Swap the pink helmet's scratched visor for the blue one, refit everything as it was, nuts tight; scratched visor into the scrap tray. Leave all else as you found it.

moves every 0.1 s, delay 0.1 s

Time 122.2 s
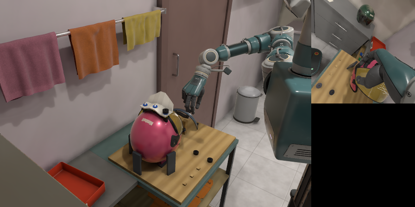C530 R541637479500600500435500424032t515523624i524570625m507571625r490540566l479539559e632574513

R455483493499519500500
R461492497500520500500
R469499500500521500500
R475504502500521501500
R480506503500519501500
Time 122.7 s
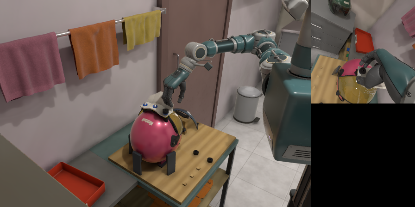C530 R520629477501600500413501450032t515523624i524570625m507571625r490540566l479539559e616578518

R484506503500516500500
R490504502500511500500
R496502500
hold
hold
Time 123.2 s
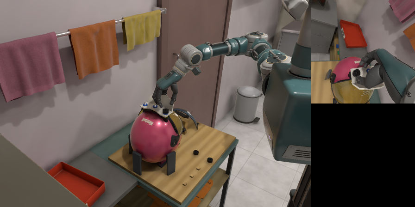C530 R513632479500600500404500472032t515523624i524570625m507571625r490540566l479539559e610580519

R502507499
R501515500
R501519500
R501517499
R501511498
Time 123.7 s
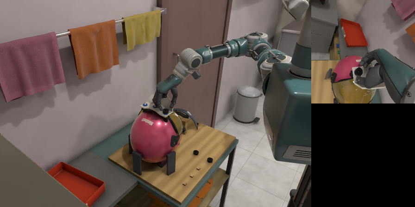C530 R513637479500600500404500472032t515523624i524570625m507571625r490540566l479539559e610581519

hold
hold
hold
Rt500505500i500495500m500495500
R501500499
Ri500495500m500495500
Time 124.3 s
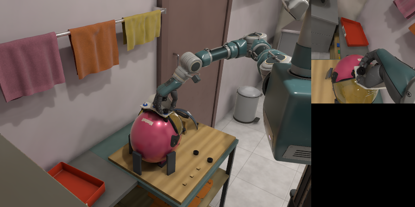C530 R513640479500600500404500472027t515526624i524568625m507568625r490540566l479539559e610581519

Rt500504500i500495500m500498500
Rt500502500i499500500m500499500
Rt501509497i499496498m500495498r500500499l500500499
Rt502520494i498490497m499490496r500500497l500500497
Rt503526490i498486495m499486494
Rr500500497l501500497
R501500498500499500500t503525491i498485496r500500497
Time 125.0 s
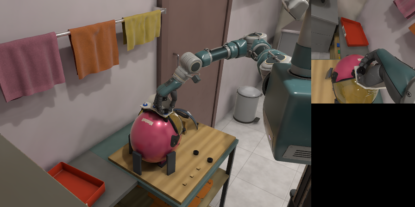C530 R513640479500600500404500472019t515531624i524565625m506565625r490540563l479540557e610581519

R501499498500497500500l501501498
R501499498500496500500t503525490r500500497l500500498
R501500499500494500500
R501500499500491500500i498486495r500501497l500500498
R501500499500486500500t502524491m500488495l500501498
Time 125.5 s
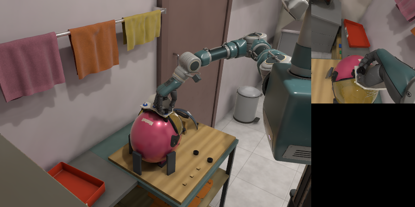C530 R513640479500600500406500465019t515531624i524564626m506565625r490540559l479540554e610581519

R501500498501481500500
R501499498501478500500t501523491i497487495r500501498l500501499
R501499499500477500500
R501499499500482500500
R501499498500490500500t502524491r499502499l500501499
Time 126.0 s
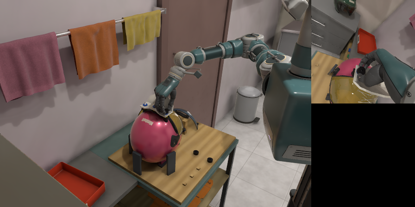C530 R513640479500600500424500435019t515531624i524564625m506565625r490542556l478541551e607582519

hold
Rt502525490i498486495
hold
R501499498500496500500
R501499499500489500500
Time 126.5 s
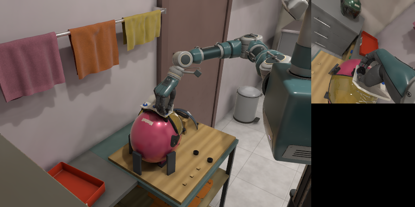C530 R513640479500600500427500431019t515531624i524564625m506565625r489543556l478542551e606583520

R501500499501476500500
R500500499501462500500e471507500
R500500499501452500500
R500499499500449500500
R500499499500448500500
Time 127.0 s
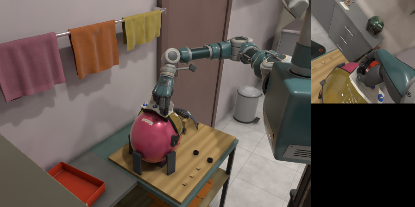C530 R513640479500600500477500403019t515530624i524564625m506565625r489543556l478542551e596586519

R500500499501448500500e454508491
R500500499501448501500
R500499499501448500500
R499500499501448500500
R499500498502448500500e463490486
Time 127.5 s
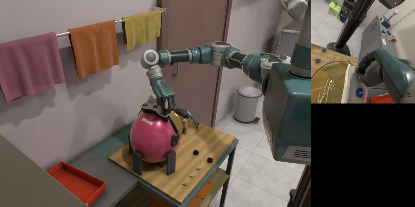C530 R512640480500600499564499423019t515530624i524564625m506565625r489543556l478542551e573590515

R500500499502459500500e473481490
R501499499501479500500
hold
R501500500
R501500499501500501500
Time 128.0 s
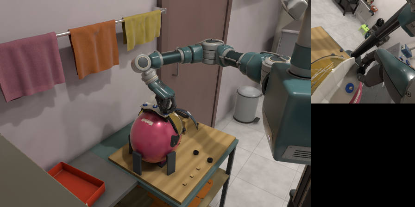C530 R512640480501600499591499459019t515531624i524564625m506565625r489543556l478542551e563586511

hold
hold
R500497499500501500500t501513496i499493498m500494498
R501496499t500499500i500499500m500499500e499495500
R501496499500502500500i500501500m500501500e501492501
